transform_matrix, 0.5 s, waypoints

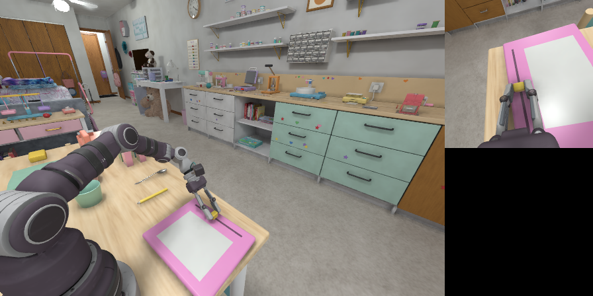R 309 14 41, 6 -68 -73, -100 -9 0, 21. Camera 65 -275 419, 64 64 -43, 71 -70 0
matrix: 0.069 -0.996 0.060 0.309 -0.729 -0.091 -0.679 0.014 0.681 0.003 -0.732 0.041; gripper: 0.021

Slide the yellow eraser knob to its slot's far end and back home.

matrix: 0.072 -0.996 0.060 0.317 -0.727 -0.093 -0.680 -0.068 0.683 0.005 -0.731 0.040; gripper: 0.000
